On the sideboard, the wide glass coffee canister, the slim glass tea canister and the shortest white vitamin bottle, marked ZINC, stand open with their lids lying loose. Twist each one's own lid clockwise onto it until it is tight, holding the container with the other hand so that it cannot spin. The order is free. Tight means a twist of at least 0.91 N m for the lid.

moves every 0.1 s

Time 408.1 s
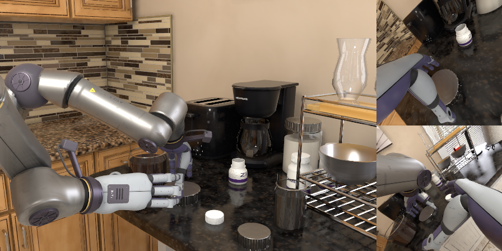C513 R478574432509534593600500491106t517476629i530627630m506628630r481628626 L499594474500600500491500400105t517521631i529376632m506376632r481375629

L500515500t500496502i499505503m500504503r501505503
L500510500i499505503m500504503r501505503
L500505500t500495503i499505503m500505503r501505503
Li499505503m500505503r500505503
Lt500496502i499505502m500506502r500505502
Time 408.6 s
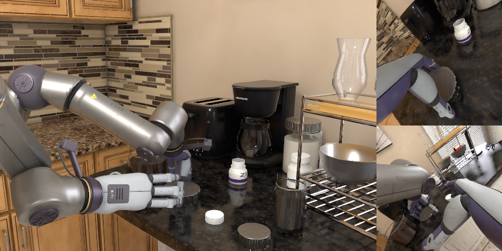C513 R478574432509534593600500491106t517476629i530627630m506628630r481628626 L499597474500600500491500400105t516516634i529383637m505382637r482382633

Lt500496502i499505502m500506501r501505501
Lt500495502i500504501m500505500r500505500
Li499506500m500505500r500504500
Lt501500500i500501500m500505500r500504500
Lt500501500i500498500m500505500r500505500
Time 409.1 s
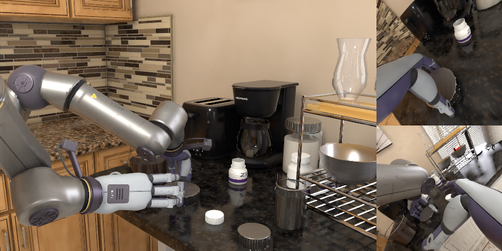C513 R478574432509534593600500491106t517476629i530627630m506628630r481628626 L499597474500600500491500400105t516512636i528390638m505389638r483390634

Lt500492502i500503501m500501500r500505500
Lt500478504i499512502m500503500
Lt500467505i499518502m500507500
Lt500467504i499518502m500511500
L500497500t500469503i499520502m500514500r500505500
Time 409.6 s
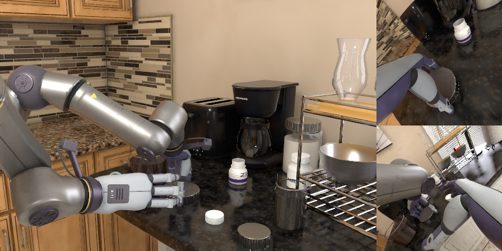C513 R478574432509534593600500491106t517476629i530627630m505628630r481628626 L499597474500600500491500400100t516507637i528391638m505389637r483394634

L500491500
L500482500t501469503r500506501
L500474501500499500500i499519502
L500465500500498500500
L500458500500496500500
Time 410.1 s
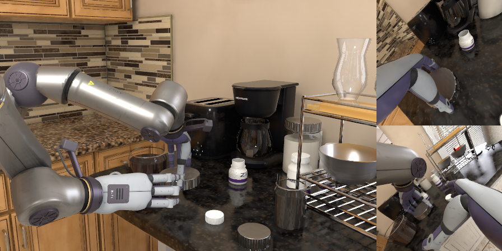C513 R478574432509534593600500491106t517476629i530627630m506628630r481628626 L499584474500600500494500400100t516507637i528392638m506390637r483395634

L499452500500495500500
L499451500500494500500
L499450501500493500500
R500500501 L498453502500493501500i499518502r500504500
R499501507 L491462507500493501500
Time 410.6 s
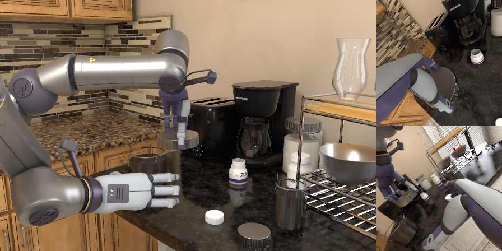C513 R478574433509534593600500491106t517476629i530627630m505628630r481628626 L498557475500600499505499400100t516507637i528392638m506390637r483395634

R498501516 L482473514500492500500
R495501529 L473484522501491500500
R494502539 L466493527501490500500
R492503546 L462499531500490501500
R492503550 L460500532500490500500
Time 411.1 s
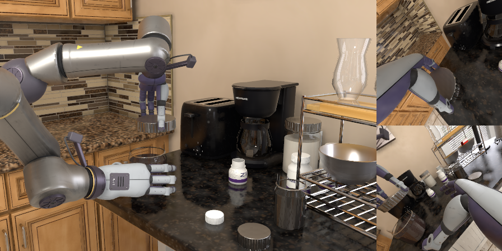C513 R475575452509535593600500491106t517476629i530627630m506628630r481628626 L482552488500600500523500403100t516507637i528392638m506390637r483395634

R491503551 L461500532500490500500
R491503550 L461500532500490500500
R492503547 L463500530500489501500
R493502544 L465500527500489501500
R495502533 L474500520500488500500
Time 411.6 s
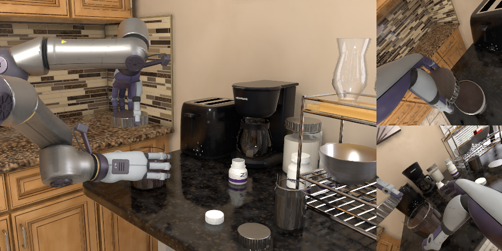C513 R471577477509535593600500491106t517476629i530627630m505628630r481628626 L462552504500600500542500409100t516507637i528392638m505390637r483395634

R496501520 L484500513500488500500
R499500510 L492500506500490500500
L497500502500493500500t500470503i499519502
L500500500
L501501500500499501500
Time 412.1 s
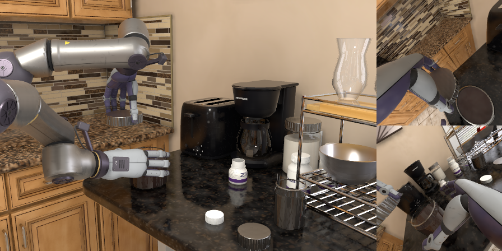C513 R470577481509534594600500491106t517476629i530627630m506628630r481628626 L459552506500600500553500415100t516507637i528392638m505390637r483395634

L500500500
hold
R500500501 L500500500
R501506505 L504504499
R502512511 L508509498
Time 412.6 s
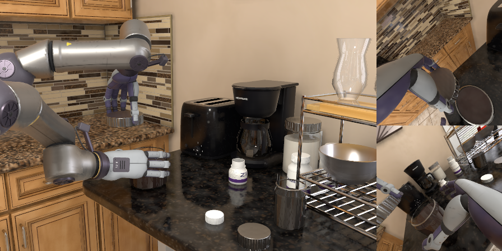C513 R470579483509534594600500491106t517476629i530627630m505628630r481628626 L460553506500600500554500416100t516507637i528392638m506390637r483395634

R503516518 L513515496
R503515523 L515518495
R504514524 L514517496
R503510523 L509512497
R502508523 L505506499
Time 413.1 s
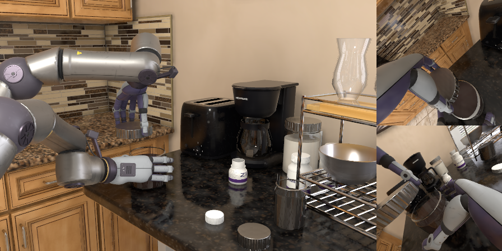C513 R472586495509534594600500491106t517476629i530627630m505628630r481628626 L466560504500600500554500416100t516507637i528392638m506390637r483395634

R502508523t500502501i500496503m500497502r500497502 Lt500470503i499518502m500514501
R502507518t500505503i499493504m500495503r501495503 L500500500
R501505512i499493504m500495503r501495503
R500502507t500504502i500497501m500495503r501495503 Li500518502r500505500
Ri500499500m500495503r500496503 Li500518502r500505500
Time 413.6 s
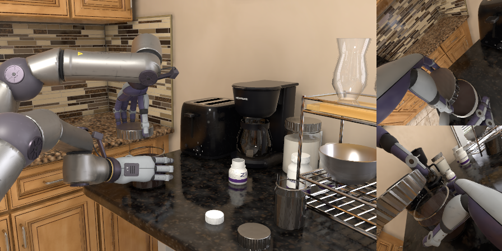C513 R473588502509534594600500491106t517481632i529622634m506621635r482622630 L466561504500600500554500416099t516508637i528392638m505390638r483396634

Rt500502501m500495503r500496503 Li500518502m500513500r500505500
Rt500503502m500495503r500495503 Li500518502r500505500
Rt500504502m500495502r501494502 Li500518502r500505500
Rt500505503m500495501r501494501 Lt500470503i500518502r500505501
Rt500504502m500495500r500495500 Li500518502r500505501
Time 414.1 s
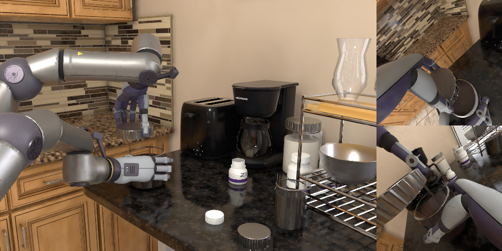C513 R473588502508534594600500491106t517485634i529622633m506614638r483614634 L466561504500600500554500416099t516508637i528393638m505390638r483396634

Rt500499499m500495500r500495500 Li500518502r500505501
Rt500508502i500497501m500499500r500499500 Li500518502r499504500
Rt500520505i499491503m500496501r500499501 Li500518502r499504500
Rt500530505i499485504m500492501 Li500518502r499504500
Rt501531505i499483505m500489501r500494501 Li500518502r499504500
R501500500t501529504i499484505 Lt500471503i500518502r499504500
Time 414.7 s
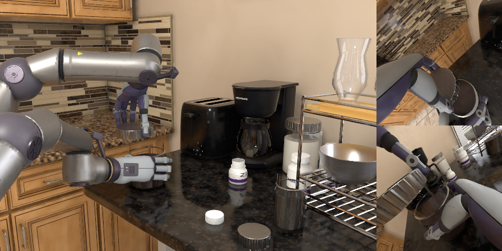C513 R472588502508534594600500491106t516490636i529620634m506613638r483614634 L466561504500600500554500416099t516508637i528393638m506390638r483396634

Ri499483505m500488501r500493501 Li500518502r499504500
Ri499483505 Li500518502r499505500
Li500518502r499505500
Li500518502r499505501
Li500518502r499505501
Li500518502r499505501
L504502499i500518502r499504500
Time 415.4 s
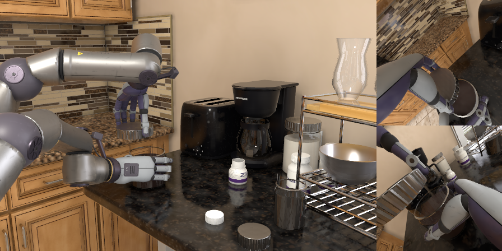C513 R473588502508534594600500491106t516489636i529621634m506613638r483613634 L466561504500600500554500416099t516508637i528393638m506391638r483396634

L508504498i500518502r499503500
L514506496i500518502r499504500
L517507495i500518502r499504500
L517509495i500518502r499504500
L513509497i500518502r499504500
